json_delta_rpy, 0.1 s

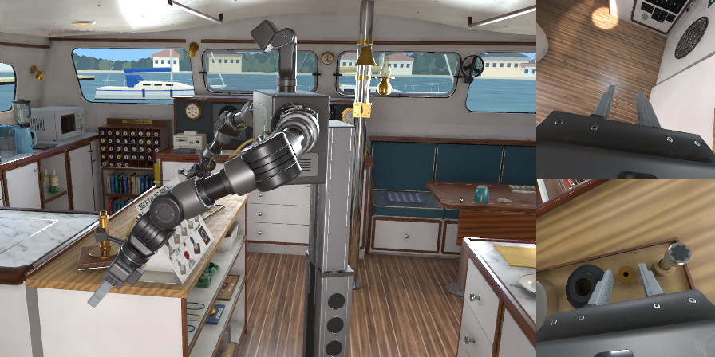R 415 -810 33, 53 -31 -79, -51 -86 0, 45. L 592 499 191, 63 -11 -77, -17 -99 0, 37. Camera 404 1560 707, -18 -96 -23, -98 18 1

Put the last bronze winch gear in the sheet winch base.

{"right": {"position": {"x": -0.7, "y": 0.0, "z": -2.0}}}
